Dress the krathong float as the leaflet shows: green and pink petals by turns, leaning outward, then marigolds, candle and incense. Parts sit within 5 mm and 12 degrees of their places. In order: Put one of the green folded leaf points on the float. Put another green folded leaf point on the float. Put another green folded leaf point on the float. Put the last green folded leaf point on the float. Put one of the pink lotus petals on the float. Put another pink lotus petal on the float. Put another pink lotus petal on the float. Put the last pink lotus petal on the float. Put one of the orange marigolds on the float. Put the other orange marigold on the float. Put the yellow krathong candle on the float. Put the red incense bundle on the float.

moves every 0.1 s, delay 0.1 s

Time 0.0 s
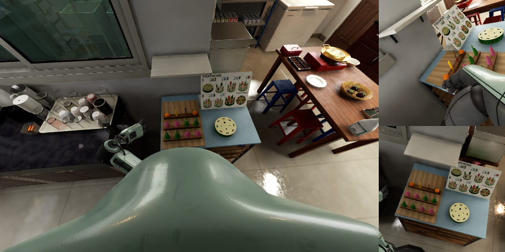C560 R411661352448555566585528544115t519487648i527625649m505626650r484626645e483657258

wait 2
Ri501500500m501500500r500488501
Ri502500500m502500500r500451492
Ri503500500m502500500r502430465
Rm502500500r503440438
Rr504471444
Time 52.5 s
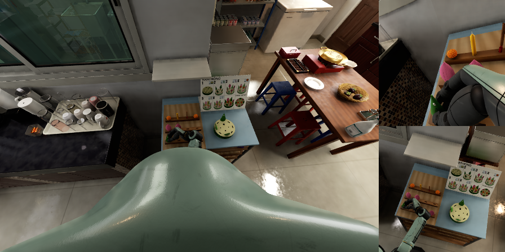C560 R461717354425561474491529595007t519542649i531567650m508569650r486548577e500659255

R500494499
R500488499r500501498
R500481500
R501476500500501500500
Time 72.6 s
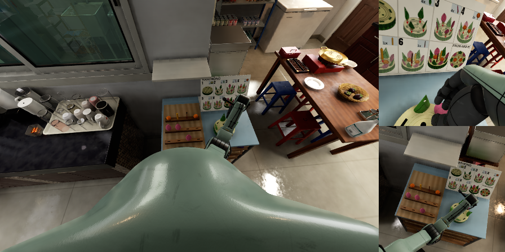C560 R572697394481597483553525581020t520537649i531576650m508576650r486549580e529639301

R450499482493484491500
R450500482493483492500
R450501482493483492500
R450501482494484491500
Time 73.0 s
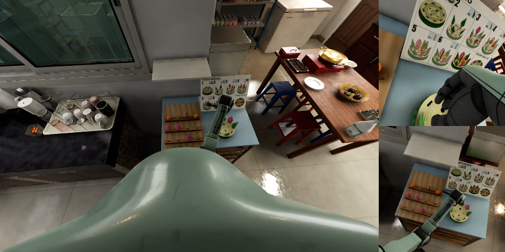C560 R551696385500596472535526590021t520536649i531576650m508576650r486549580e516647293

R449501481495484490500
R449501481495484490500
R450502480496484490500
R450502480496484490500
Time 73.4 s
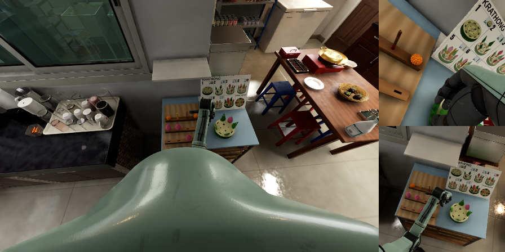C560 R530696376523592469517527595021t520536649i531576650m508576650r486549580e504653282

R450503480497484490500
R451504480498485490500
R452506479498485490500
R455508479499486491500
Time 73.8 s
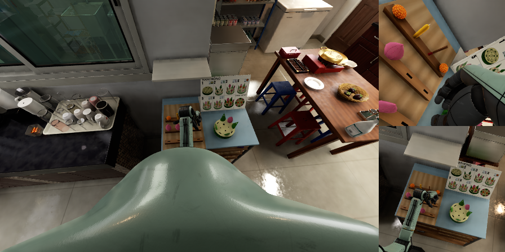C560 R509698367544586475499529596021t520536649i531576650m508576650r486549580e497657270

R464511482499491494500
R474513485499495497500
R486513490
R494510495500499500500
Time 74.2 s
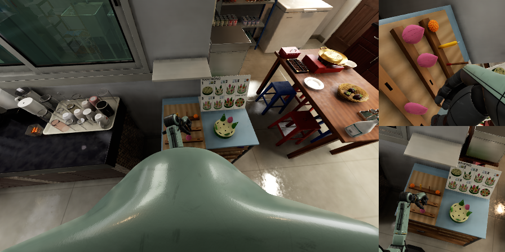C560 R498702361553582479492529595021t520536649i531576650m508576650r486549580e495658263

R499506498
hold
hold
R500500500
R500504499
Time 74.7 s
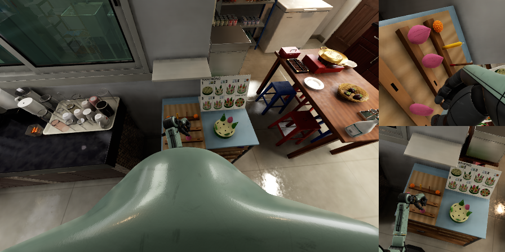C560 R497704360553583479492529595021t520536649i531576650m508576650r486549580e496658262

R500510497
R501518494500500501500
R501523493500500501500
R501521494
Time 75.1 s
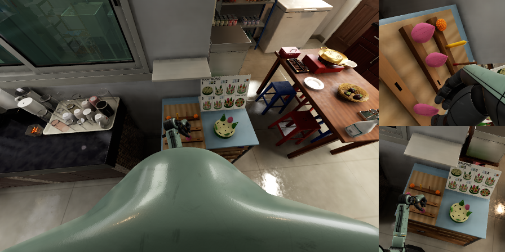C560 R497710359552583479492529595021t520536649i531576650m508576650r486549580e496659260

R500516495t500502500i500497500m500499500
R500511497t500506500i500494500m500495500
R500507498i500494500
Rt500505500i500494500m500495500
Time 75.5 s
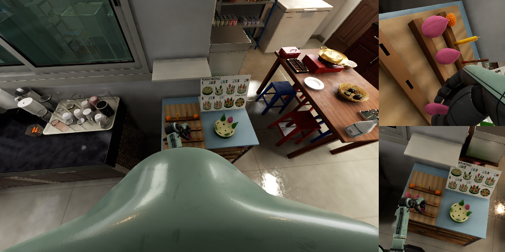C560 R497716357552583479492530595015t520539649i531572650m508573650r486549580e497659258

Rt500505500i500494500m500495500
Rt500505500i500493500m500495500
Rt499505500i500493499m500495500
Rt499500500i500498499m500495500
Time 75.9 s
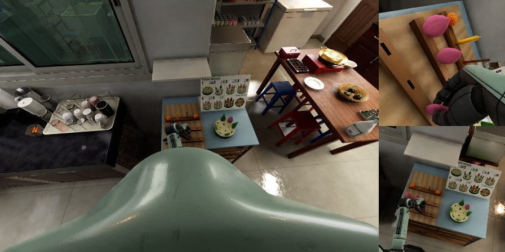C560 R497717357552583479491529595005t520544649i531567651m508567650r486549580e497659258

Rt500504498i499495498m500499499
Rt500506498r500500498
Rr500500496
R500499499
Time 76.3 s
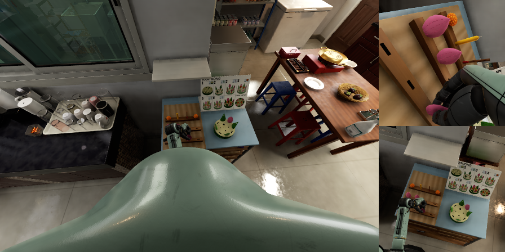C560 R497717357552583479491529595004t520544649i531566651m508567650r486549579e497659258

R500494499r500500497
R500488500
R500482500
R502478500
